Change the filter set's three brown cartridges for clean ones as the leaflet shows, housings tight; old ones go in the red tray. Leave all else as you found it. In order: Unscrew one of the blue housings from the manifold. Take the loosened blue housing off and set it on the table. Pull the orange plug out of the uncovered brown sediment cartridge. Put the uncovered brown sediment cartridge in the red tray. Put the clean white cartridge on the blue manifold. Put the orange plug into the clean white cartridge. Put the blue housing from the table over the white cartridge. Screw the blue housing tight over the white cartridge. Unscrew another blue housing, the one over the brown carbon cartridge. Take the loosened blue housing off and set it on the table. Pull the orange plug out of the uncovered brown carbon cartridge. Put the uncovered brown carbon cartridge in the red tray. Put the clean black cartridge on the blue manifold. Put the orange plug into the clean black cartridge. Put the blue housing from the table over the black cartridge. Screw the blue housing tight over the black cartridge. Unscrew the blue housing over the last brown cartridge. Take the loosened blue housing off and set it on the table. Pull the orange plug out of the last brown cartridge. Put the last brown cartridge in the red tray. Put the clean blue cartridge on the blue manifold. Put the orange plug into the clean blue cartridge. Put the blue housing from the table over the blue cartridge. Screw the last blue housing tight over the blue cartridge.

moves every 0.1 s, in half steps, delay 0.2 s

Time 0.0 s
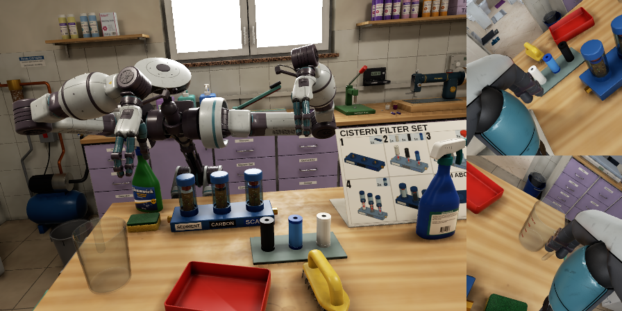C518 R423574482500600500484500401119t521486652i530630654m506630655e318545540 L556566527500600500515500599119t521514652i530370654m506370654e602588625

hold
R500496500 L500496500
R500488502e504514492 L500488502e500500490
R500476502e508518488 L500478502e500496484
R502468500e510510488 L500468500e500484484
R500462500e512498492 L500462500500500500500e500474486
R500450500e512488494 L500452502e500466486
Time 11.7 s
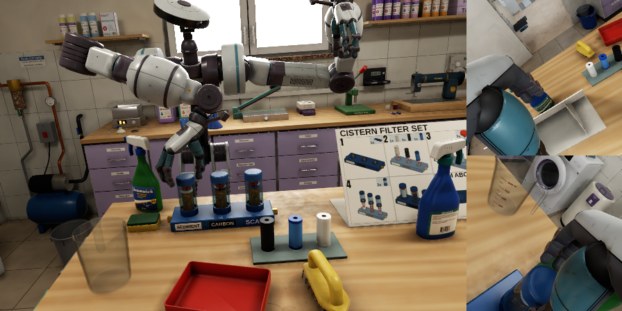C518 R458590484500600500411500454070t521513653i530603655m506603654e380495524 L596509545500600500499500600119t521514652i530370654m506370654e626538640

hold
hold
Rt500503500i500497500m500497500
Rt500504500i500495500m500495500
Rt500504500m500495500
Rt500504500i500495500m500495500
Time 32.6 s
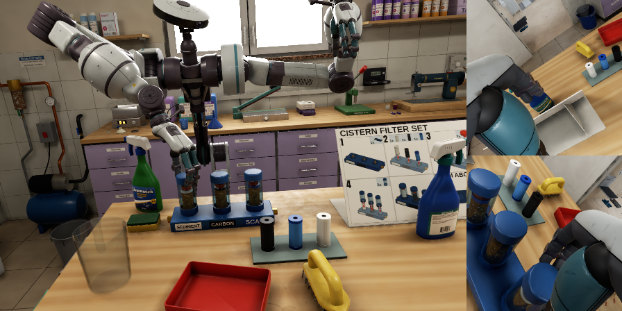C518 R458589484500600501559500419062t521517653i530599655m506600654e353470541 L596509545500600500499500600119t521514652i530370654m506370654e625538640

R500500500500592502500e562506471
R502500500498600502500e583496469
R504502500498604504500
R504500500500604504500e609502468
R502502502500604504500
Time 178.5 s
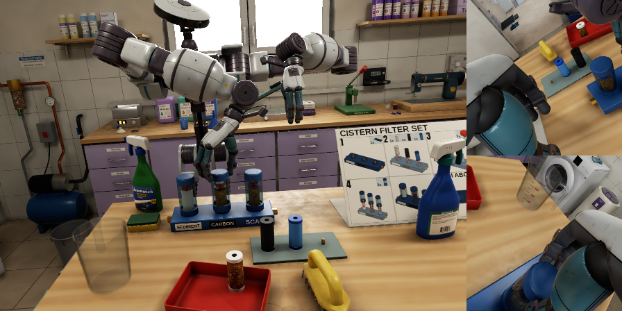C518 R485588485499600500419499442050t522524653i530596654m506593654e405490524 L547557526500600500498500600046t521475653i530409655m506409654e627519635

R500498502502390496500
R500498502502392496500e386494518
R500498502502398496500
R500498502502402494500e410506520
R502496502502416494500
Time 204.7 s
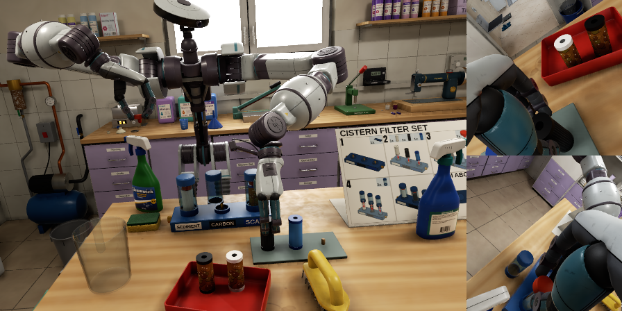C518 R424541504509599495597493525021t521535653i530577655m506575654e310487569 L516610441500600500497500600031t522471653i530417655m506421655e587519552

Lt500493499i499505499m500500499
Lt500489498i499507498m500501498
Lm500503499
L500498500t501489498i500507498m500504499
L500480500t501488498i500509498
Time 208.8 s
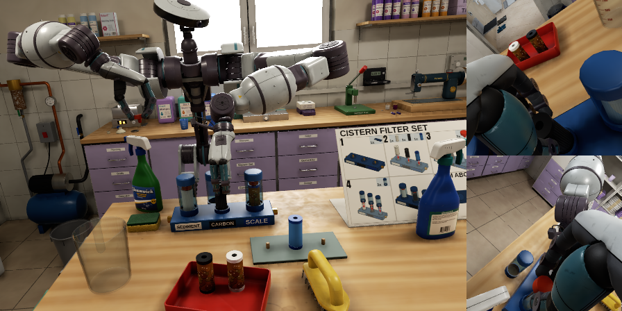C518 R424541504509599495597493525021t521534653i530577655m506575654e310487569 L484601486500600500498500600027t522468653i531419655m506423654e588514553

L500512500
L500508500
hold
Rt500508498
L500500500
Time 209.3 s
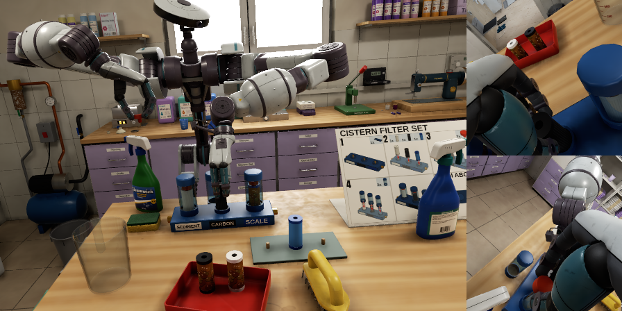C518 R424541504509599495597493525021t521534653i530577655m506575654e310487569 L484603485500600500498500600026t522468653i531418655m506423654e588515553

hold
hold
hold
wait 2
Lt501486497i499511497m500505498
Lt500495499i500504499m500502499
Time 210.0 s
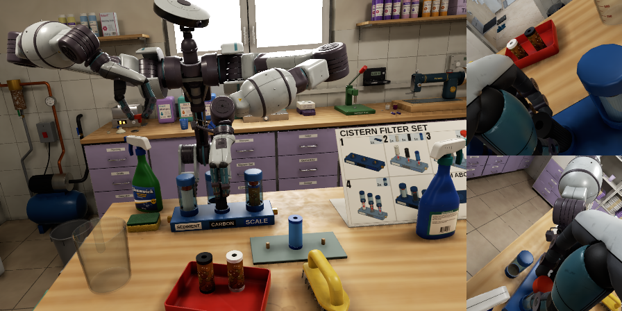C518 R424541504509599495597493525021t521535653i530577655m506575654e310487569 L484603485500600500498500600027t522468653i530418655m505423654e588515553

Lt500501500i500499500m500499500
hold
Li500499500m500499500
L500496500t500501500m500499500
L500480500t500502500i500498500m500497500
L502458502t500506500i500494500m500492500
L514436508t500508500i500492500m500488500
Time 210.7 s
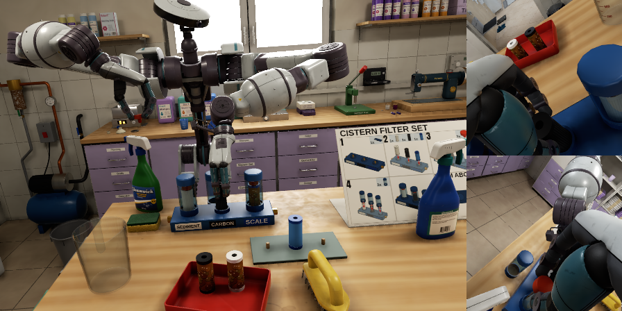C518 R424541504509599495597493525021t521535653i530577655m506575654e310487569 L484603486500600500498500600031t521470653i531416655m505421654e588515553

R504502500500498500500 L530422517500498500500t500505500i499495500e529460534
R522512494500484500500 L561420529500494500500t500501500e547458557
R544524487500466500500t499508498m500497499 L587426541500492500500e565466583
R566540479500450500500 L605436546500492500500
R582548473500438502500t499509498i500494498e602522396 L611444548502492500500t500499500
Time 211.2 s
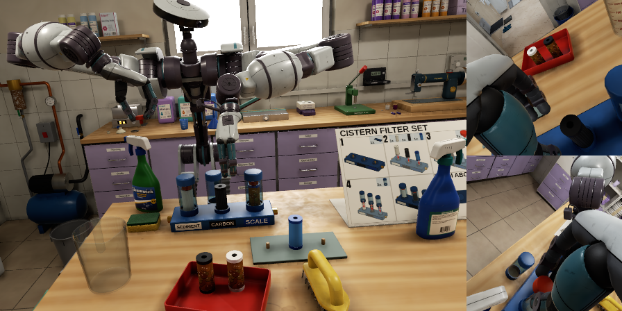C518 R426543503509599495594493533021t521535653i530577655m506575654e312487567 L493584490500600499495501600047t521476653i530409655m505409654e595508561

R589554468500432502500t500511498m501496499e624526390 L611448548502492500500
R591552468500430500500i500493498e636528396 L609444548502492500500
R592554470500428500500t501511497i500494498e646532405 L607444552502490498500
R592552470500428502500m500495498e659532415 L607444552502490498500
R592550470498428502500e663532429 L607444550500492500500
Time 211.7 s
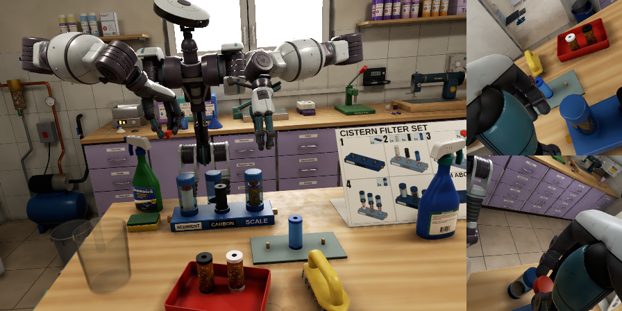C518 R448556496511599502560492579020t520535653i530576654m506575655e339494541 L522569502500600500488500599046t521475653i530409655m505408654e615506590

R594556470498428502500e667534443 L611448550502492500500
R592558470498430502500e669534457 L609446550502490500500
R588558472498434502500e664534471 L603448548502492500500
R576560477496442502500e646534483 L593452544500492500500
R562558479496452502500e622532494 L583456541500492498500
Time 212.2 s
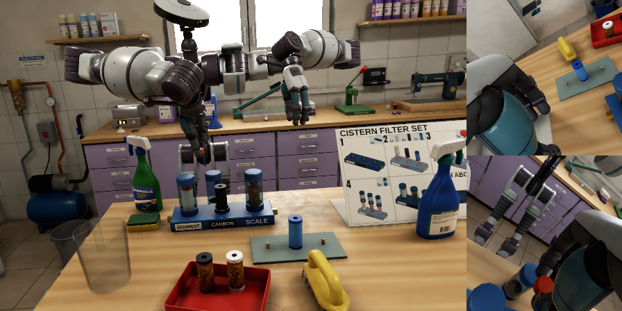C518 R472570488508599508500492600020t520535653i530576654m505575655e381504523 L550555516500600500479500598046t521475653i530409655m505408654e625513622

R540554485496466502500e586528499 L571462535500494498500
R522554490496480502500e552526499 L561470529502496498500
R508544494496492502500t502511498 L546474521502496500500
R502532496 L534480515
R498516498t502509498i500495499 L518488508500498498500
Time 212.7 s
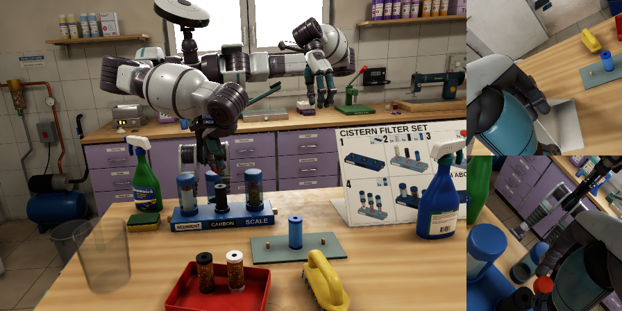C518 R484585485505599510467492594020t520535653i530576654m505575655e409513520 L570545525500600500474500597046t521475653i530409655m505408654e627521642

Rt502507498i500496499m501497498 L506496502
hold
hold
R500502498t500508499m500497499
R500506500
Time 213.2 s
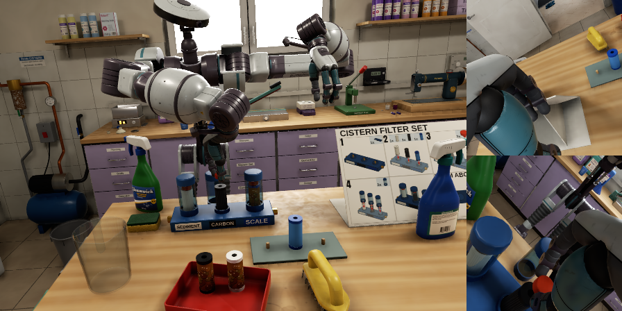C518 R484588484504600509467493594021t521534653i531576654m506575654e410515520 L574542526500600500473500596046t521475653i530409655m505408654e627523645

R500510502
R498512502
R498510500
R500510502
R500510502
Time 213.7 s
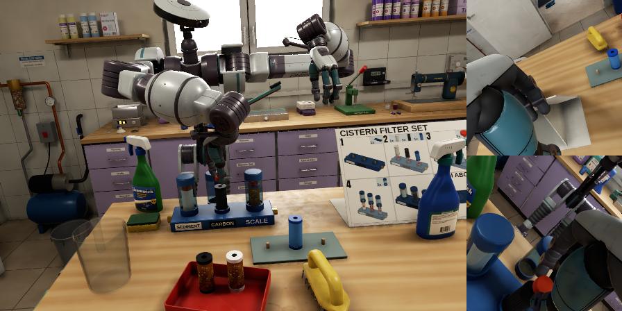C518 R484591485504600509467493594021t521535653i531576654m506575654e409517520 L574543526500600500473500596046t521475653i530409655m505408654e627523645

R500512500
R500512500
R500512500e504500500
R500512500
R500510500
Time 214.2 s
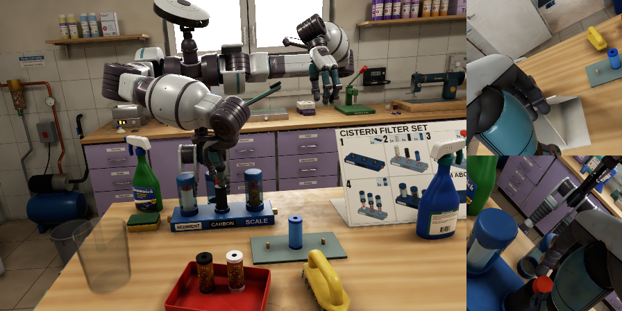C518 R484593485504600509467493594021t521535653i531576654m506575654e409518520 L574543526500600500473500596046t521475653i530409655m505408654e627523645

R500512500
R500512500
R500500500
Rt502509498
hold
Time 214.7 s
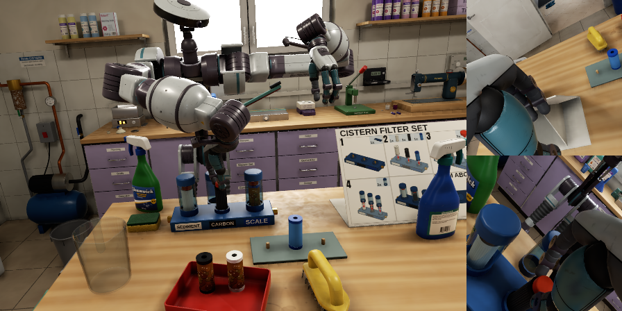C518 R484595485504600509467493594021t521534653i531576654m506575654e410519520 L574542526500600500473500596046t521475653i530409655m505408654e627523645

hold
Rt501509498
hold
Rt501507498
Rt500503500i500498500m500499500
Rt500499500i500501500m500501500
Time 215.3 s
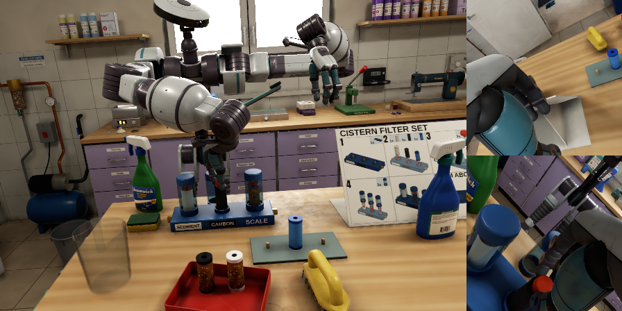C518 R484595485504600509467493594021t521535653i531576654m506575654e410519520 L574542526500600500473500596046t521475653i530409655m505408654e627523645

hold
R500500500t500499500i500501500m500501500
Ri500501500m500501500
R500496500t500497500i500503500m500503500
R500482500t500494500i500508500m500509500
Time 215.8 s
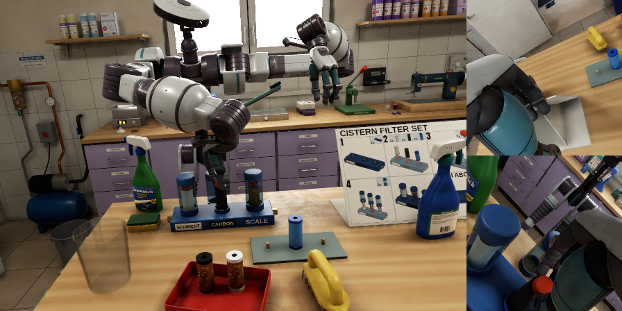C518 R484595485504600509467493594024t521533654i531578655m506576654e410519520 L574543526500600500473500596046t521475653i530409655m505408654e627523645

R500462502t500492500i500510500m500512500
R496446522496498502500t500491500i499511500m500513500e476458500
R491442546492498504500t500490500i499511500m500512500e456444501
R485462572488500504500t500490500i499511500m500511500e440450501
R482490590488500504500t500491500i500510500m500510500e438466503
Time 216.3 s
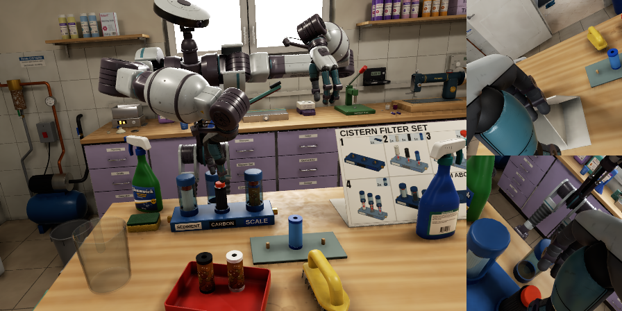C518 R483585489503600506466496594050t521522654i530592655m506593654e405511520 L574543526500600500473500596046t521475653i530409655m505408654e627523645

R480506588494500504500e448482503
R483510574500500502500t500498500e460492503
R487512556
R491506542
R494504526
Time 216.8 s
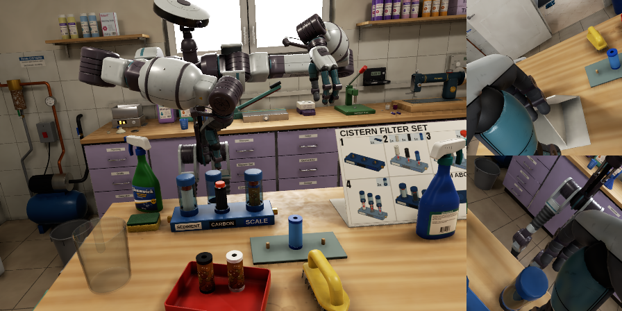C518 R479585508500600499466501594068t521513654i530602655m506602654e393506521 L574543526500600500473500596046t521475653i530409655m505408654e627523645

hold
hold
hold
R498522500
R496542500e502518498
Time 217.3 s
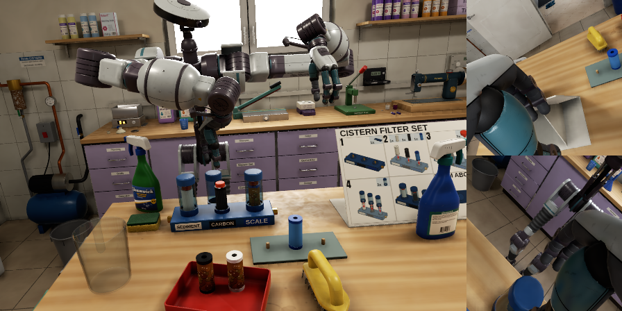C518 R478585512500600500466500594068t521513654i530602655m506602654e390506521 L574542526500600500473500596046t521475653i530409655m505408654e627523645

R496552500e506524496
R498546500e504522498
R498542502e502522498
R500530500
R500518502
